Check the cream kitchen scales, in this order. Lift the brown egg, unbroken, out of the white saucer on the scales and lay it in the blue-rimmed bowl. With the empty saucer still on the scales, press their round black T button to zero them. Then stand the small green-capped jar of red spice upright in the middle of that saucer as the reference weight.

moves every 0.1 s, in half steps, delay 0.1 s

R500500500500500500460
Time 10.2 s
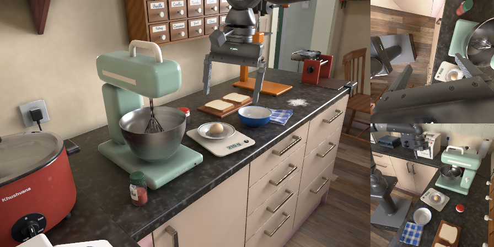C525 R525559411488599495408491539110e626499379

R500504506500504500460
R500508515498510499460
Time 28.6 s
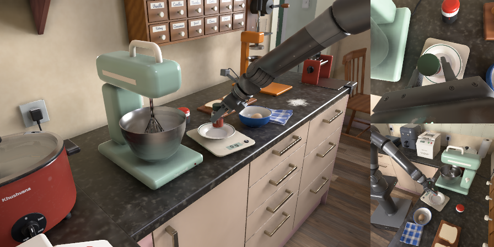C525 R523604482443576532550501587043e609506397

R504500514502502501500
hold
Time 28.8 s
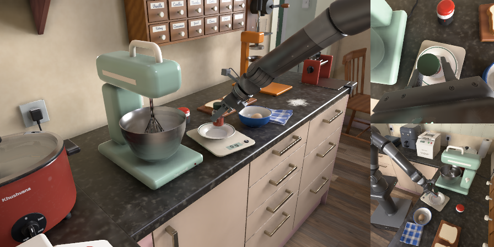C525 R524605484443575533551500586043e609507397

hold
R500500500
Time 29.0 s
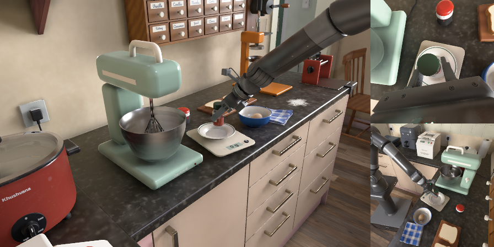C525 R524605484443575534551500586043e609507397

hold
hold
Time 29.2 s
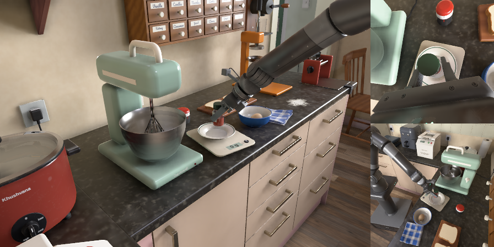C525 R524605484444575534551500586043e609507397

hold
R496512501
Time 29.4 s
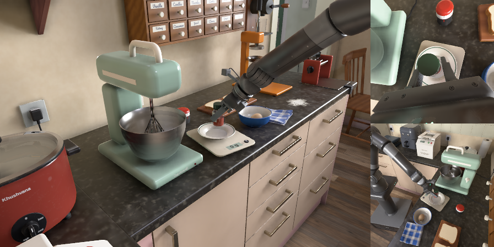C525 R524605484443575534551500586043e609507397

R493528504
R492536506
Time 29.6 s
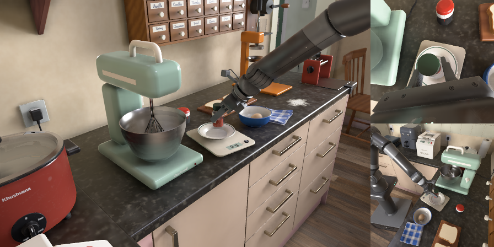C525 R523607484443575533551500586043e608507398

R495534503
R498528501
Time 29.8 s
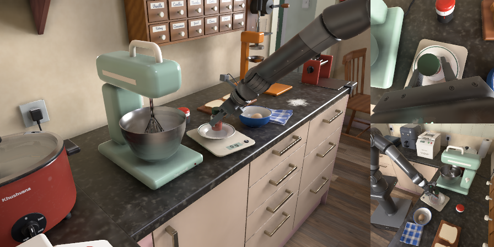C525 R522611485444575534551500586043e607508400

R500518500
R501508498
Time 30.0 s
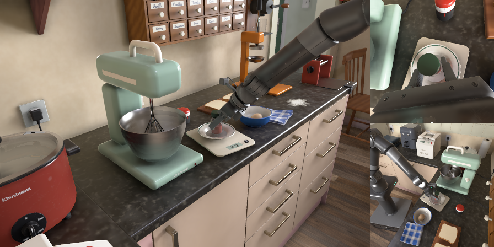C525 R522614485443575534551500586043e606509403

R502502501500500500518
hold
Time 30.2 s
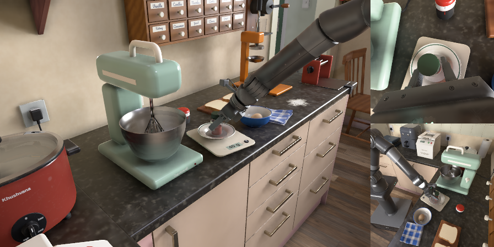C525 R522614485443575534551500586043e606510403

hold
hold
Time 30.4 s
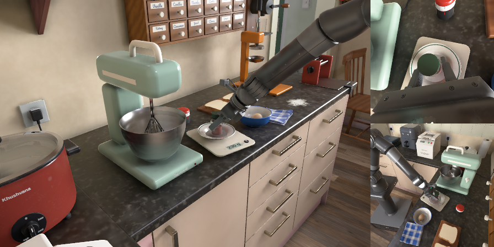C525 R522614485443575534551500586044e606510403

hold
hold
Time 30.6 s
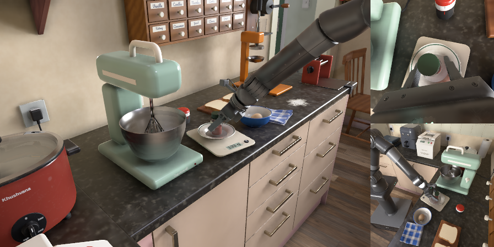C525 R522614485443575533551500586061e606510403

hold
hold
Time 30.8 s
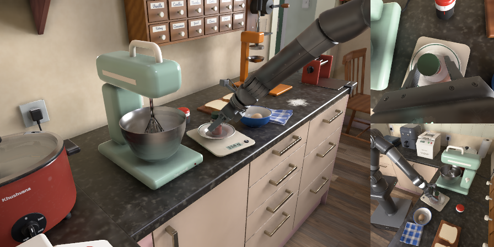C525 R522614485443575534551500586061e606510403

R508482494
R518462488
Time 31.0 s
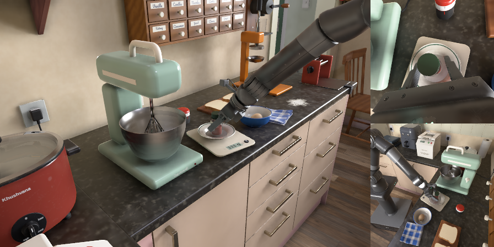C525 R523613485443575533551500586061e607509402

R528436483500498500500
R533416478500496500500
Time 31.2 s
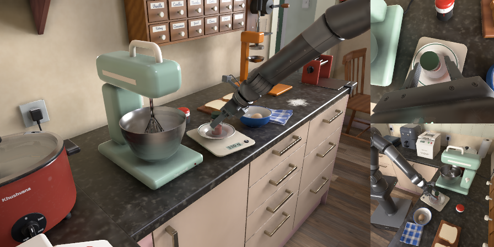C525 R525609483443575533551500586061e608508400

R538404476500494500500
R538402476500494500500
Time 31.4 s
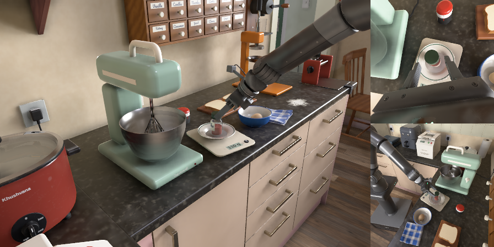C525 R530596480442575532549500587061e617503392

R535410479500494500500
R528426483498494499500
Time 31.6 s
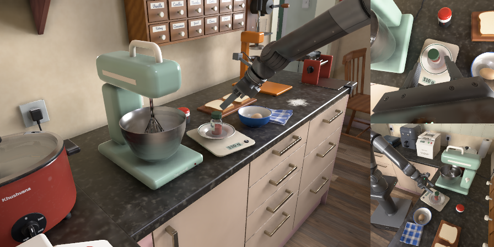C525 R533588478442575531547500588061e620501389

R518450488
R510470495501498498500
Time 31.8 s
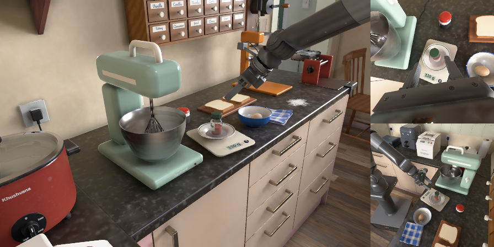C525 R536581477441575530545500589061e626500386

R504484499
hold
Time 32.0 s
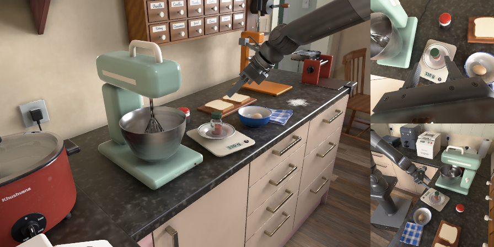C525 R537578476442576530545500589061e628499384

hold
hold
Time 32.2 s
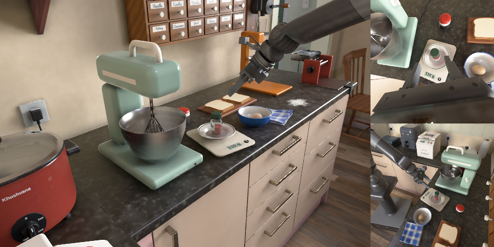C525 R537578476442576530545500589061e629499384

hold
hold
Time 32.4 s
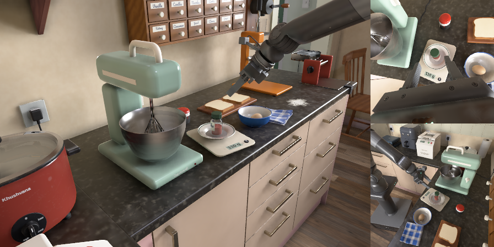C525 R537578476442576530545500589061e628499384

hold
hold
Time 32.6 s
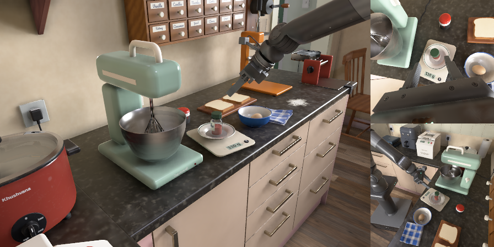C525 R537578476442576530545500589061e628499384

hold
hold
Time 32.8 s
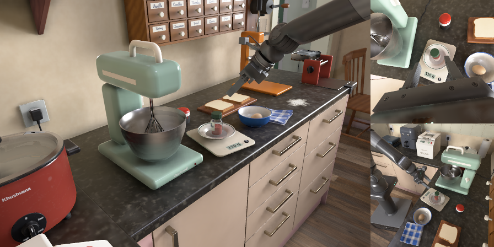C525 R537578476442576530545500589061e628499384

hold
hold
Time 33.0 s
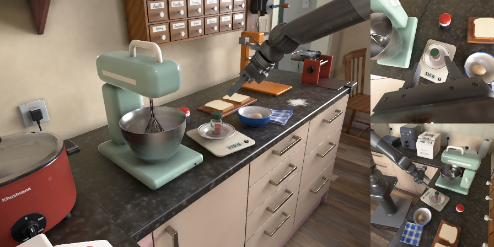C525 R537578476442576530545500589061e628499384

hold
hold
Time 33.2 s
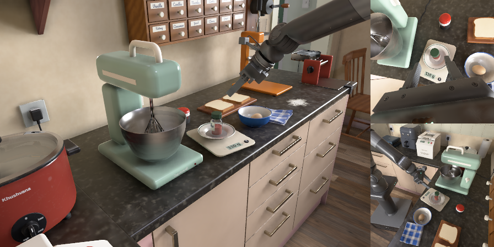C525 R537578476442576530545500589061e628499384

hold
hold
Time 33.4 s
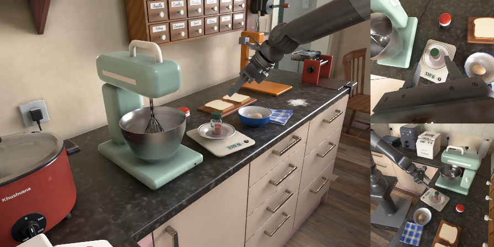C525 R537578476442576530545500589061e628499384

done
